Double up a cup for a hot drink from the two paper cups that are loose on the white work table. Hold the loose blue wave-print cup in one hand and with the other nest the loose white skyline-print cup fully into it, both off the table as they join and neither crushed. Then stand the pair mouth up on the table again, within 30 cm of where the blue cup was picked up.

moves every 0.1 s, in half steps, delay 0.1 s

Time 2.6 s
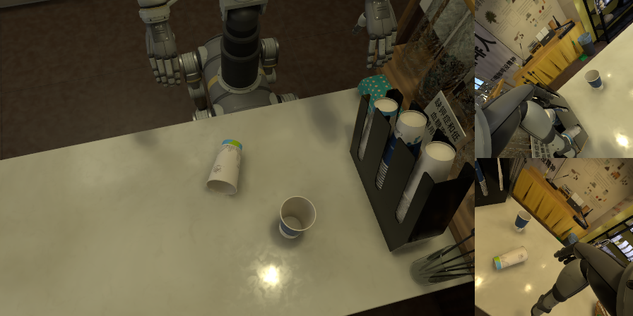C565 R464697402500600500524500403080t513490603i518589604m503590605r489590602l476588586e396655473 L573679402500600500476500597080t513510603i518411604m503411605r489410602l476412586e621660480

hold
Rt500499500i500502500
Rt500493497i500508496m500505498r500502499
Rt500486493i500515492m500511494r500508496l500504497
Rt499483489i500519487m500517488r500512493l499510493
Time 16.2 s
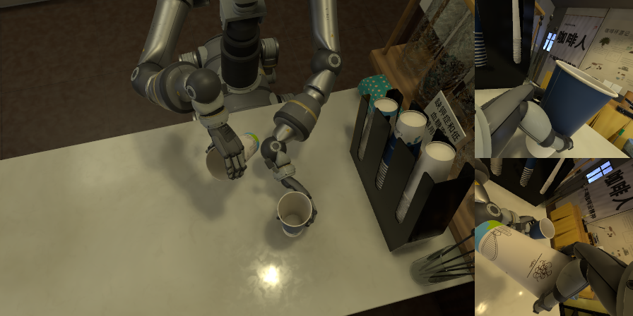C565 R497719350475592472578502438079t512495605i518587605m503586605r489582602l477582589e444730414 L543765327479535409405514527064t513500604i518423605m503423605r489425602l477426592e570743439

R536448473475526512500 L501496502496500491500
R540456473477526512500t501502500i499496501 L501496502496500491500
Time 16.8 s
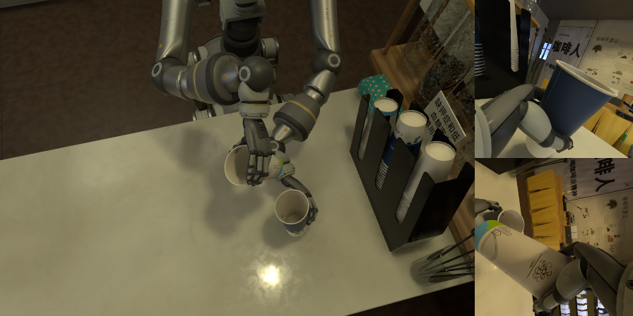C565 R509705340451577459556492418077t512495604i518584605m503585605r489581602l477581589e460718409 L543763328483534408407525527064t513499604i518423605m503423605r489425602l477426592e570743439

R550492475477526512500 L501496502497500490500
R549498478478524513500 L501496502498500492500
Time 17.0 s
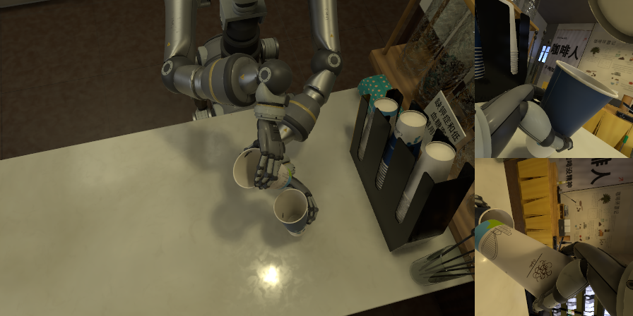C565 R514704337444572458548487414076t513496605i518584605m503584605r489579602l477580590e467716408 L543763328484534407408529526063t512499605i518424605m503424605r489425602l477428592e570743439

R542502481481520512500 L501498502498500492500
R531502487484514508500 L500498500497500495500
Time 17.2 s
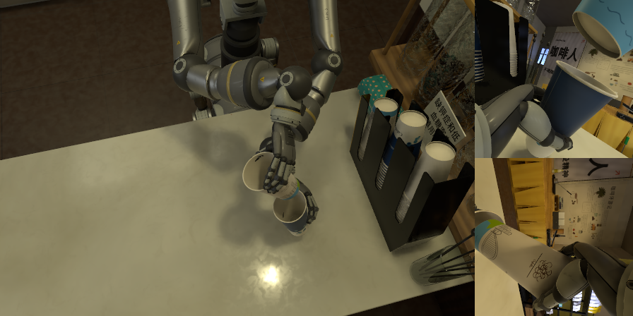C565 R519703335437565458541482411075t513496605i518584605m503584605r489579602l477580590e474714408 L544762328485534407409532526063t512499605i518424605m503424605r489425602l477428592e571743439

R517502494491508504500
hold
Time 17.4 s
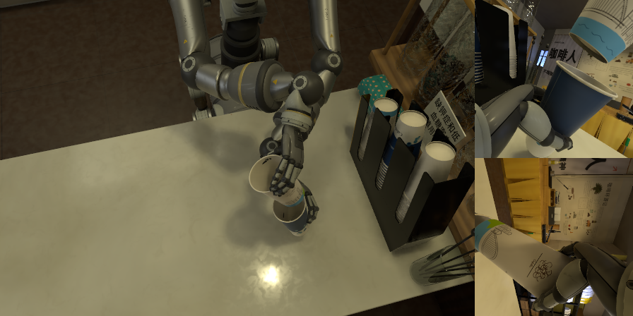C565 R522704334433561458537478410075t513496605i518584605m503584605r489579602l477580590e480713409 L544762328486533407409534526062t512499605i518424605m503424605r489425602l477428592e570743439

hold
hold
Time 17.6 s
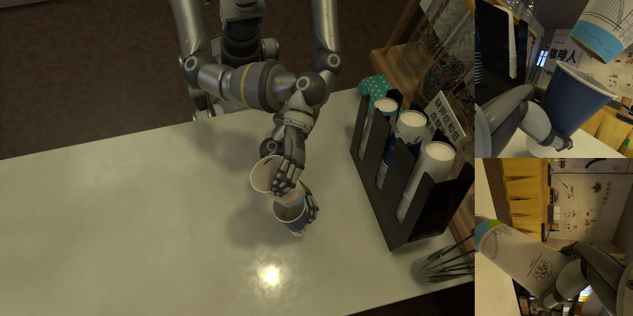C565 R522704334433561458537478410075t513496605i518584605m503584605r489579602l477580590e480712409 L544762328486533407409534526062t512499605i518424605m503424605r489425602l477428592e570743439

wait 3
R499502498
hold
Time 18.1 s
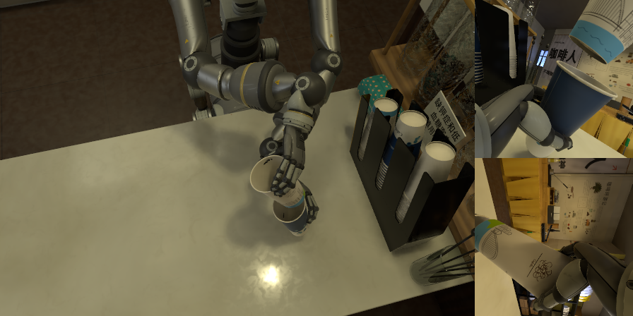C565 R522704334433561458537478410075t513496605i518584605m503584605r489579602l477580590e480713409 L544762328486533407409534526062t512499605i518424605m503424605r489425602l477428592e570743439

Rt499504501i500498501
hold
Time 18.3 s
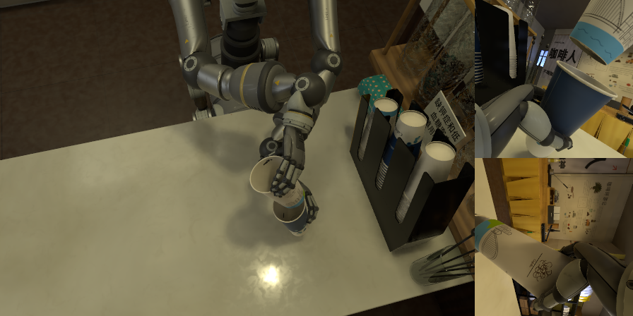C565 R522704334433561458537478410075t513496605i518584605m503584605r489579602l477580590e480713409 L544762328486533407409534526062t512499605i518424605m503424605r489425602l477428592e570743439

R501500502
R505506502497502508500 Lt501495500r500502500
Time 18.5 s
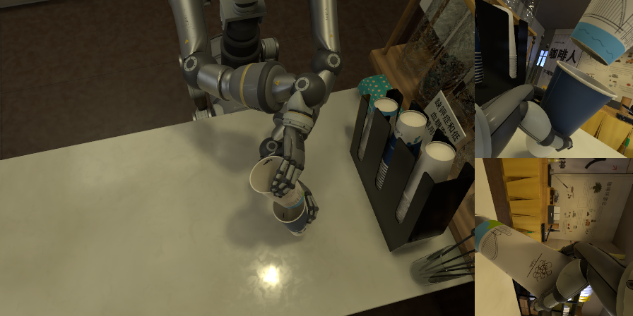C565 R522704334433561458537478410075t512496605i518585605m503584605r489579602l477580590e480713409 L544762328486533407409534526062t512499605i518424605m503424605r489426602l477428592e570743439

R511514504495504516500
R517530503494504519500
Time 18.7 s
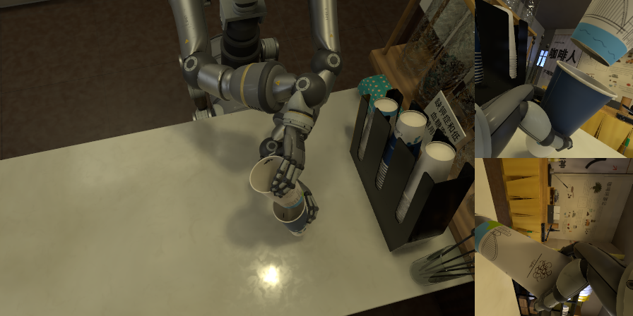C565 R523705334430558458537478410075t512496605i518585605m503584605r489579602l477580590e482713409 L544762328486533407409534526062t513498605i518424605m503424605r489426602l477428592e570743439

R522546500495504516500
R525560497496502511500 L500500500
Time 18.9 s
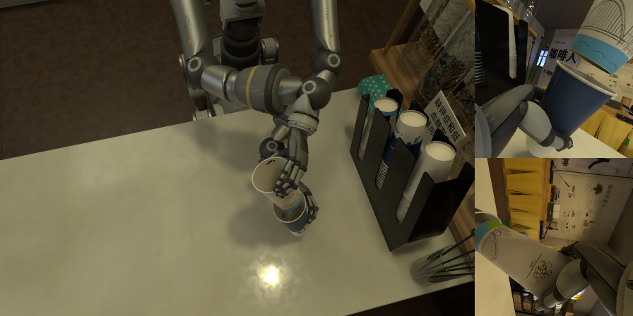C565 R525708334426552458537479410075t512496605i518585605m503584605r489579602l477580590e484715410 L544762328486533407409534526062t513498605i518424605m503424605r489426602l477428592e570743439

R524568495
R523570493
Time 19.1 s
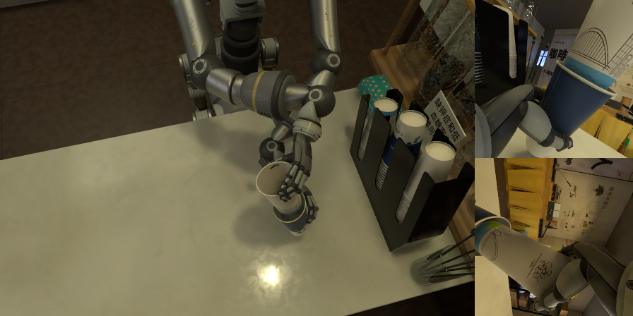C565 R527713334424549458537479409075t512496605i518585605m503584605r489579602l477580590e485717411 L544762328486533407409534526062t513498605i518424605m503424605r489426602l477428592e570743439

R523570493
R523566493e520520508
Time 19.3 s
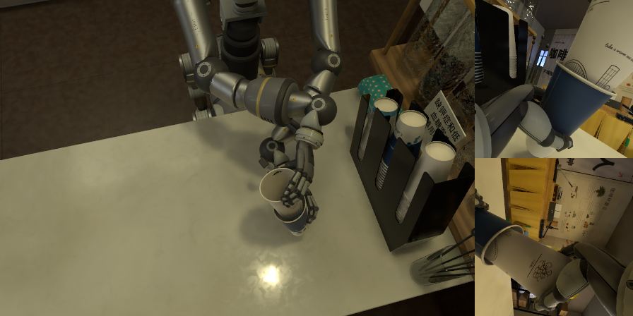C565 R529721333424549457537479410075t512496605i518585605m503584605r489579602l477580590e487721412 L544762328486533407409534526062t513498605i518424605m503424605r489426602l477428592e570743439

R521560494
R515548495
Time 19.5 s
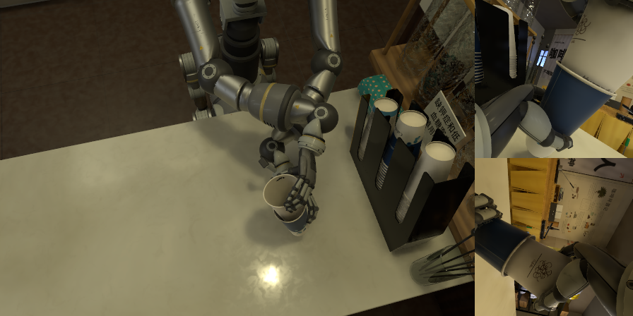C565 R532729332424549457537479410075t512496605i518585605m503584605r489579602l477580590e490723413 L544762328486533407409534526062t513498605i518424605m503424605r489426602l477428592e571743439

R513538498
R508524498
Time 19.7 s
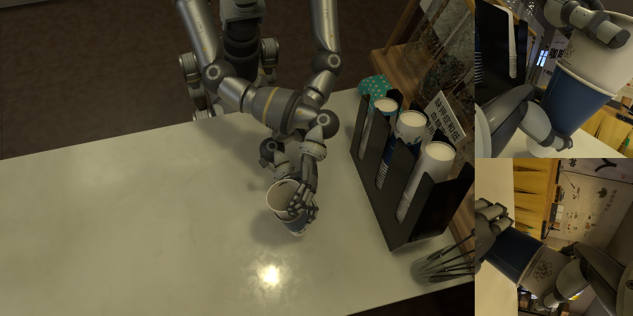C565 R534734332424549458537479410075t512496605i518585605m503584605r489579602l477580590e492725413 L544762328486533407409534526062t513499604i518424605m503424605r489426602l477428592e571743439

R506518499t501503500
R504510498t500501500i500499500m500499500
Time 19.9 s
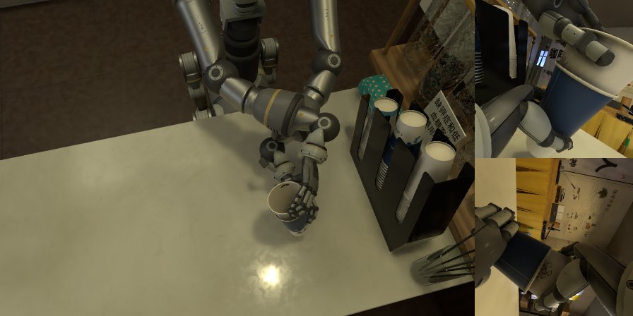C565 R535737332424549457537479410075t512496605i518585605m503584605r489579602l477580590e494726414 L544762328486533407409534526063t513500604i518424605m503424605r489426602l477428592e571743439

Rt500499500i500501500m500501500
Rr500501500l500501500
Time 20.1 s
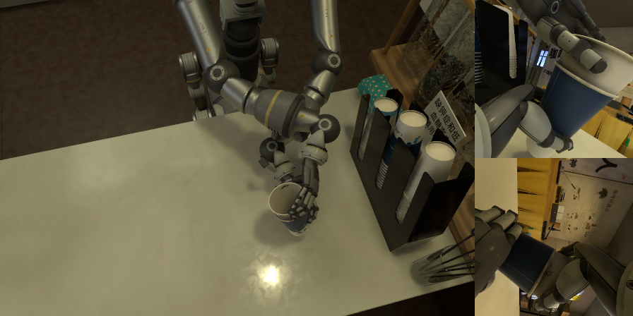C565 R535738331424549457537479410075t512496605i518585605m503584605r489578602l477580590e494726414 L544762328486533407409534526064t513500604i518424605m503424605r489426602l477428592e571743439

Rt500499500i500501500m500501500r500502500l500501499
Rm500501500r500503500l500502499
Rt500499500i500501500m500503500r500504500l500504498
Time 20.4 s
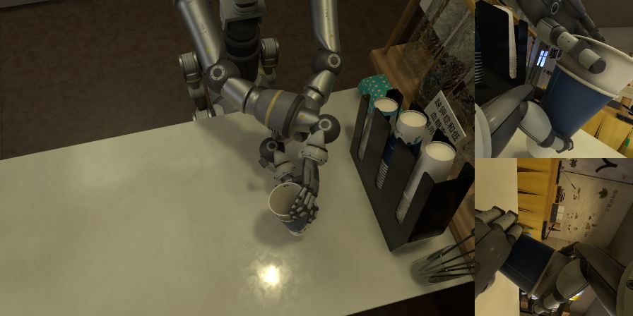C565 R535738331424549457537479410080t512493604i518588605m503586605r489580602l477579590e494726414 L544762328486533407409534526064t513500604i518424605m503424605r489426602l477428592e571743439

Rt500495498i500505498m500508499r500509500l499508496
Rt500490495i500509495m500509497r501512498l499513493
Rt499486492i500511493m500510495r501514496l499515490
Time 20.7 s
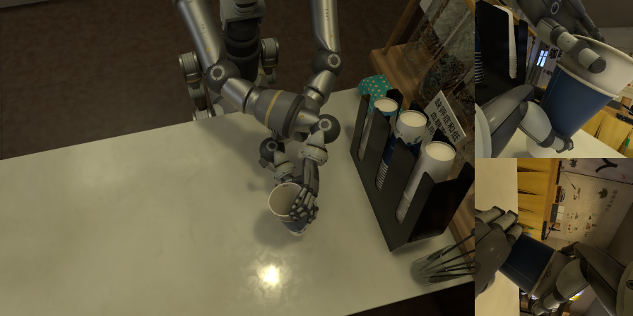C565 R535738331424549457537479410080t512490603i518591603m503591605r489586602l477583589e494726414 L544762328486533407409534526064t513500604i518424605m503424605r489426602l477428592e571743439

Rt500490495i500512492r500511495
Rt500496498i500508495l500506495
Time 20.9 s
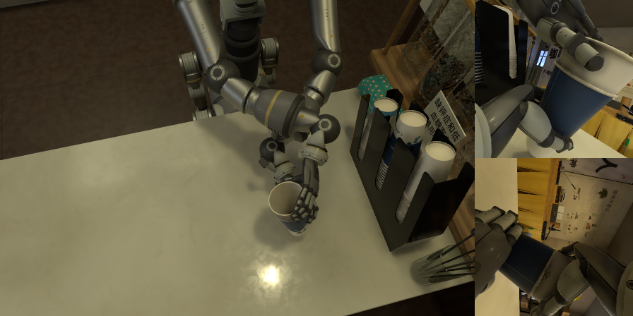C565 R535738331424549457537479410080t512481599i518596601m503596602r490594599l477592583e494726414 L544762328486533407409534526064t513500604i518424605m503424605r489426602l477428592e571743439

R498496501t502501500i500503497
R489480501496502497500t502502501i500501499
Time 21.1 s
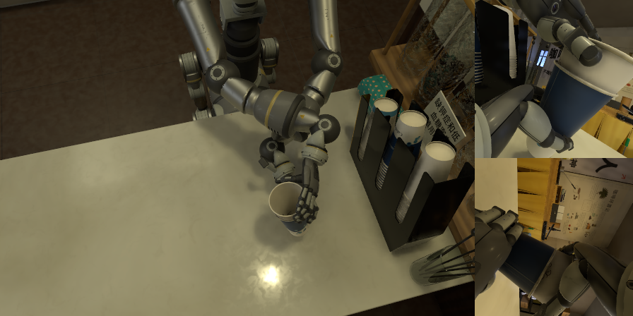C565 R535738331424549457537479410080t512479597i518599599m503598600r490598597l477593582e494726414 L544762328486533407409534526064t513500604i518424605m503424605r489426602l477428592e571743439

R481462503493502495500t501501500
R477456503491502495500t499500500i500502498
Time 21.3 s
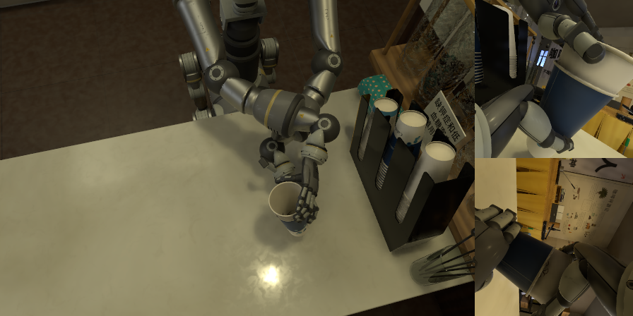C565 R534736331424549457537478410080t513480598i518598600m503599600r489599597l477593582e493726414 L544762328486533407409534526065t513501604i518423605m503423605r489426602l477428592e571743439

R479460502492504497500i500503497
R489476501t501500500i500504496
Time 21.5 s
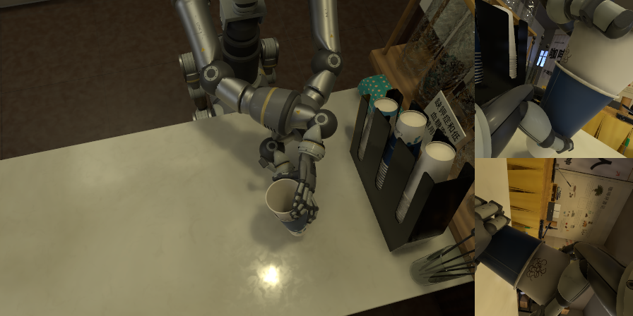C565 R532732332425549456536474410080t513481598i518598600m503599600r489599597l477593582e490725413 L544762328486533407409534526065t513501604i518424605m503423605r489426602l477428592e571743439

Rt501500500i500504495l499503498
Rt500500501i500504494
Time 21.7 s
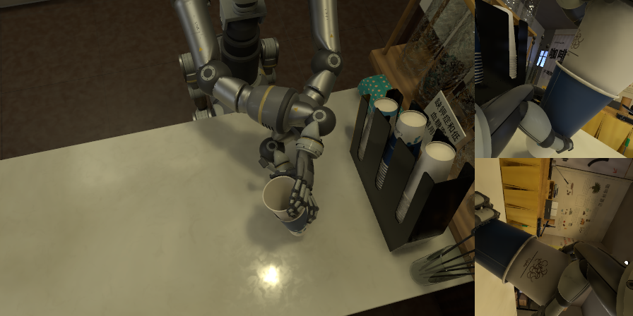C565 R530729332424549456534472410080t513481598i518599600m503599600r489599597l477594582e488724412 L544762328486533407409534526064t513500604i518424605m503424605r489426602l477428592e571743439

Rt499501501i500494503m500498501r500499501l499494505
Rt499505503i500489507m500495504r500496503l500489507
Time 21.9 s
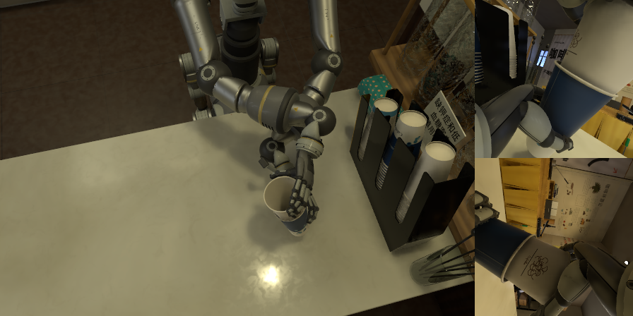C565 R530729332424549456534472410080t513480598i518600597m503599600r489599597l477595580e488724412 L544762328486533407409534526063t513500604i518424605m503424605r489426602l477428592e571743439

Rt500508504i500491506m500492505r500492505l500491506
Rt500510505i500491504m500489504r500490504l501494504 Lt499493501
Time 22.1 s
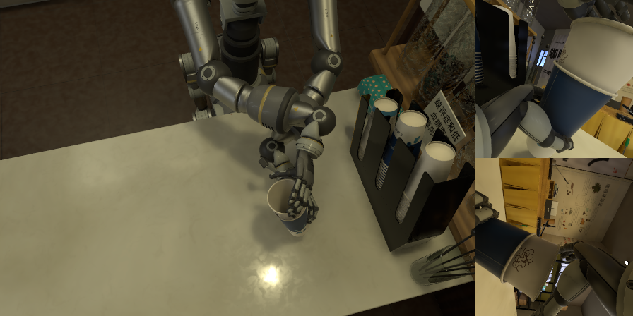C565 R530729332424549456534472410080t513482599i518597601m503597601r489598598l476589585e488724412 L544762328486533407409534526064t513500604i518424605m503424605r489426602l477428592e571743439

Rt500510504i500492503m500488502r500488503l500495503
Rt500511502i500495501m500490500r500489501l500496502
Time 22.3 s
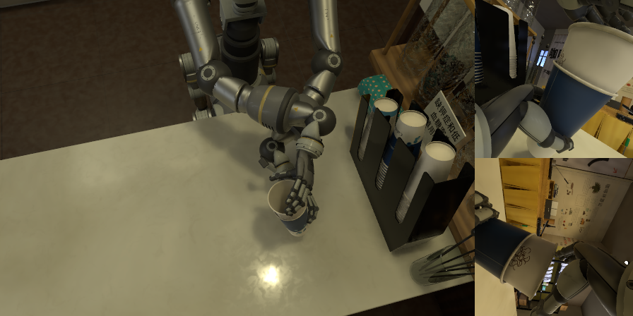C565 R530729332424549456534472410080t513489603i517588605m503589605r489590601l476585587e488724412 L544762328486533407409534526065t513501604i518424605m503424605r489426602l477428592e571743439

Rt500503501i500496500m500496500r500494500l500499500
Rt500502500m500497500r500497500l501500500
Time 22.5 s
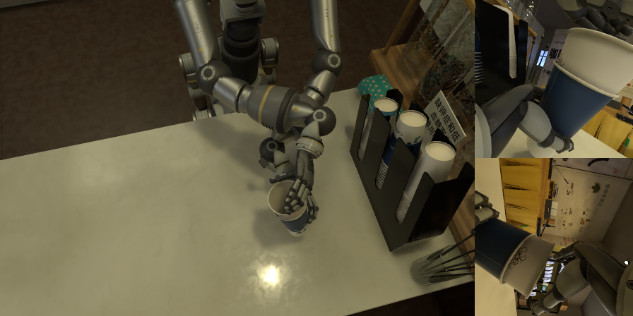C565 R530729332424549456534472410078t512493604i517585606m503584605r489584602l476582589e488724412 L544762328486533407409534526065t513501604i518423605m503423605r489426602l477428592e571743439

Rm500499500l500501500
Rt500506501i500499501m500498500
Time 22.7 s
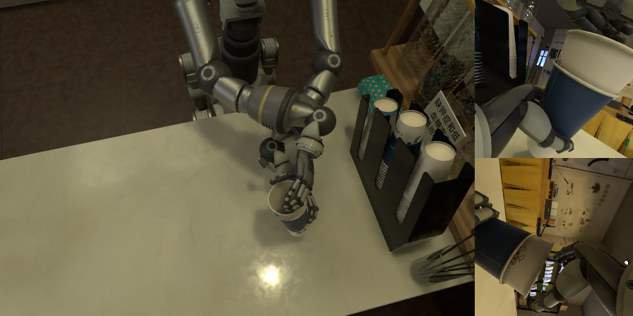C565 R530729332424549456534472410075t512495605i517582605m503582605r490582602l477580590e488724412 L544762328486533407409534526065t513502604i518423605m503423605r489425602l477428592e571743439

Rt500501500i500498500
Rt500501500i500499500
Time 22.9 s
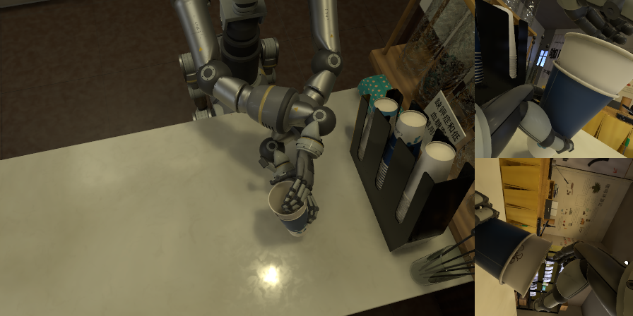C565 R530729332424549456534472410070t512497605i517580606m503581605r490581602l477581589e488724412 L544762328486533407409534526066t513502604i518423605m503423605r489425602l477428592e571743439

Rt500504500i500497500m500498500
Rt500500499i500501500m500500501
Rt500501500i500499500m500499500r500498500l500499501
R504510498t500503500i500497500m500498500r500494500l500496502
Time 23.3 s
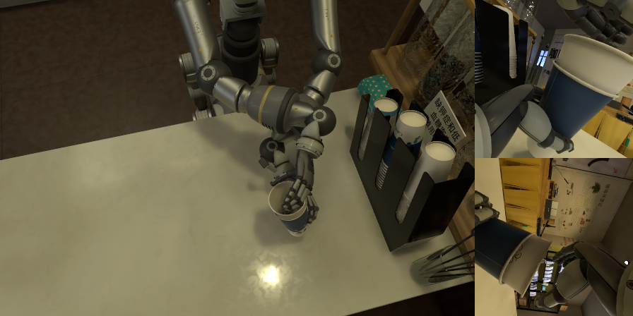C565 R530729332424549456534472410068t513499605i517580606m503580605r490581602l477581589e488724412 L544762328486533407409534526066t513502604i518423605m503423605r489425602l477428592e571743439

R508524498t500503500i500498500m500497500r500497500l500499500
R512532496t500504500i500496500m500495500r500496500l500498501
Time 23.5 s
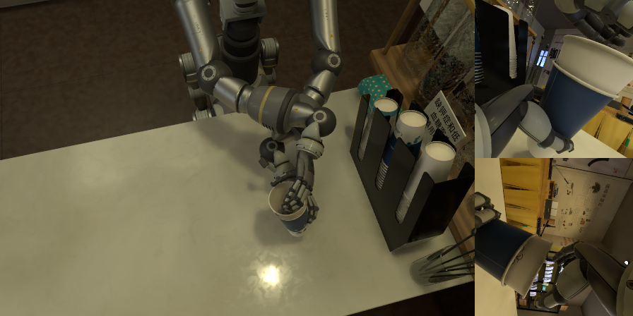C565 R531731332424549456534472410064t513501605i517578606m503578605r490577602l477578591e490725413 L544762328486533407409534526066t513502604i518423605m503423605r489425602l477428592e571743439

R512532496t500504500i500497500m500495500r500495500l500497501
R513532498t500504500i500497500m500495500l500496502
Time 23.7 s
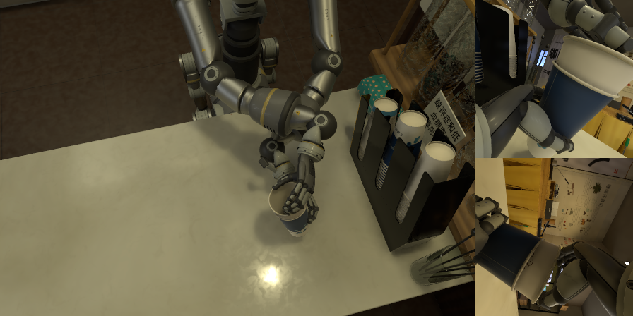C565 R533735331424549456534472410060t512503605i517576606m503575605r490575602l477578591e491727414 L544762328486533407409534526066t512502604i518423605m503423605r489425602l477428592e571743439

R510532497i500497500
R507526496t501502500i501500500m500499500 Lr501502500
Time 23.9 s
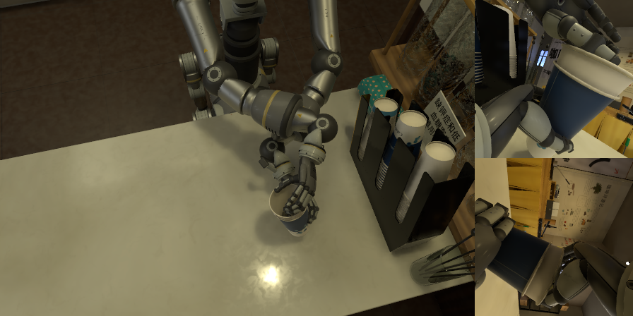C565 R534738331424549456534472410055t512506605i517574606m503573605r490573602l477575592e493728414 L544763328486533407409534526067t512503604i518422605m503423605r489425602l477428592e571743439

R508522498t501504500i501498500m500499500
R504514500t501504500m500498500
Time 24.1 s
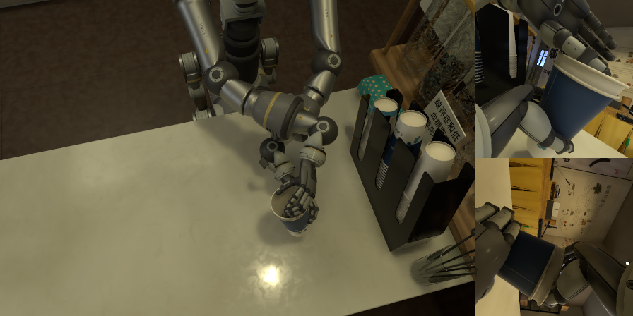C565 R534739331424549456534472410053t512507605i517574606m503572605r490572602l477574592e493728415 L544763328486533407409533526068t512503604i517422605m503422605r489425602l477428592e571743439

Rt501504500i501498500
Ri500498500
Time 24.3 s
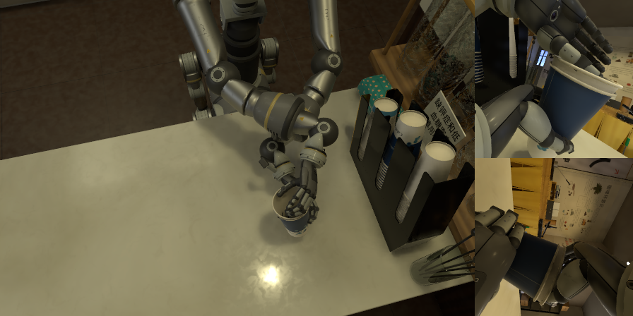C565 R535741331424549456534472410047t512511605i517572606m503571605r490572602l477574592e494729415 L544763328486533407409533526068t512503604i517422605m503422605r490425602l477428592e571743439

Rt501500500
Rt501498500m500501500
hold
R500498500t501497500i501501500
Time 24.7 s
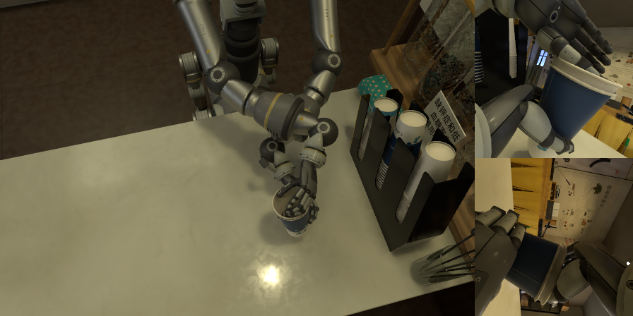C565 R535741331425549456534472410047t512511605i517570606m503571605r490572602l477574592e494729415 L544762328486533407409533526069t512503604i517421605m503422605r490425602l477428592e571743439

R496488500
R489472501t500497500
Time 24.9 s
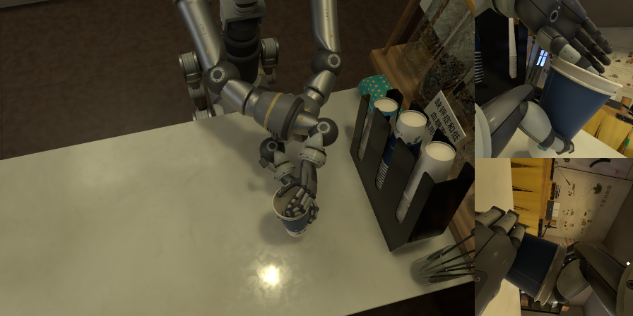C565 R535740331425549456534472410048t513510605i517570606m503571605r490572602l477574592e494729415 L544762328486533407409533526069t513503604i517421605m503422605r490425602l477428592e571743439

R477456498 L500506500503498505500
R462446492t500497500i500502500m500501500r500501500e461476484 L500514500507498514500
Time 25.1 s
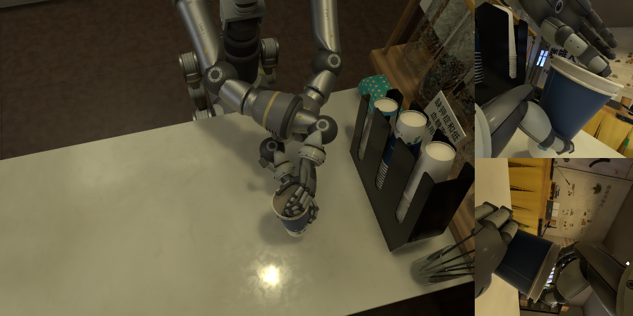C565 R533737331424549456534472410050t513509605i518571606m503571605r490572602l477574592e493728414 L544762328486533407409533526069t513503604i518421605m503422605r490425602l477428592e571743439

R444448481t500494500i500505500m500505500r500504500l500504499e451476482 L499522498511500522500
R431456469t500491500i500508500m500508500r500508500l500507498e447480484 L499526498513502527500
